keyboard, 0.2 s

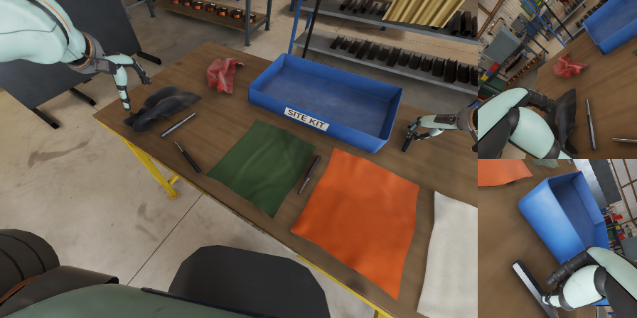R 570 473 396, 16 97 18, -75 0 66, 3, tips 12 29 106, 18 51 107, 4 38 101. L -252 276 378, 0 100 0, -17 0 -99, 81, tips 13 10 103, 18 -89 104, 3 -90 105. Base. Head 10 50. Camera 507, -2 83 55, 100 2 0

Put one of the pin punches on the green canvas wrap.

R> z45 thumb 2 -24 -3 index -2 18 -3 middle 0 2 -23
